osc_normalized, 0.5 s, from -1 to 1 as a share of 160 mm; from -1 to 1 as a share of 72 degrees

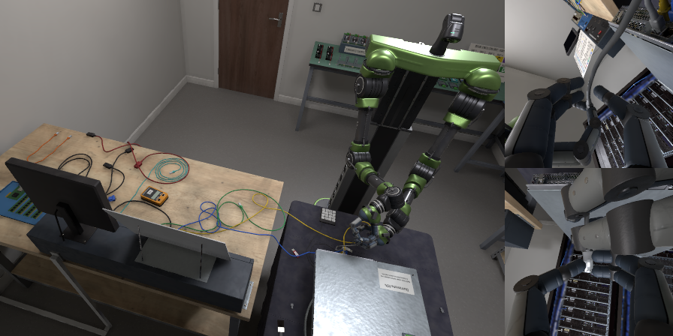R 704 -153 1066, 76 -16 -63, 2 98 -21, 7, tips 0 -13 129, 12 12 130, -12 11 130. L 667 -153 1032, 43 -90 8, 79 33 -51, 13, tips 0 16 145, 12 -15 146, -12 -14 147. Base. Camera 1466 -523 2107, -70 -11 -70, -24 97 8

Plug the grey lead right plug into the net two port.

[0.000, 0.000, 0.000, 0.000, 0.000, 0.000, 1.00, 0.000, 0.000, 0.000, 0.000, 0.000, 0.000, 0.000, 0.008, 0.009, 0.000, 0.000, 0.000, 0.000, 0.000, 0.000, 1.00, 0.000, -0.045, 0.002, 0.000, 0.041, 0.002, 0.000, 0.051, 0.001, 0.000, 0.000, 0.000]
